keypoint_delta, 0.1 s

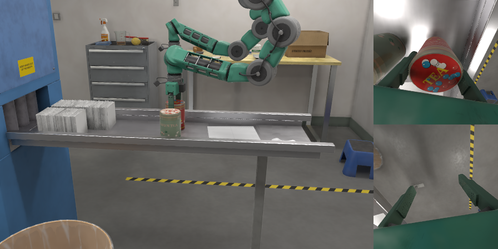R -69 361 1926, 0 100 0, 11 0 99, 104. L -53 452 1465, 0 100 0, 29 0 96, 84. Base. Camera 1375, 0 33 94, 100 0 0

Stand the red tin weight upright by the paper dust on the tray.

R500500500 L501500499505499519494499482
